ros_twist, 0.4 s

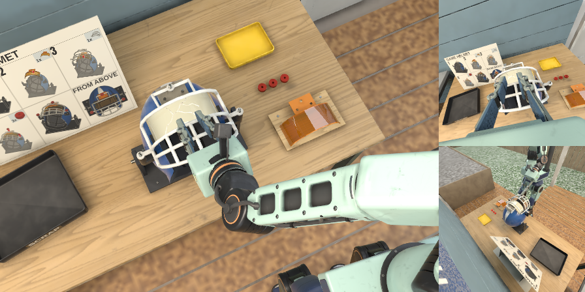R 447 323 1104, 80 13 -58, 15 -99 -1, 29. Base. Camera 115 367 1976, 30 -9 -95, -29 -96 0

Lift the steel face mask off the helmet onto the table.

twist: {linear: {x: 0.003, y: -0.003, z: -0.002}, angular: {x: 0.00, y: 0.00, z: 0.00}}
gripper: {position: 0.029}
cmd_vel: {linear: {x: 0.000, y: 0.000}, angular: {z: 0.000}}
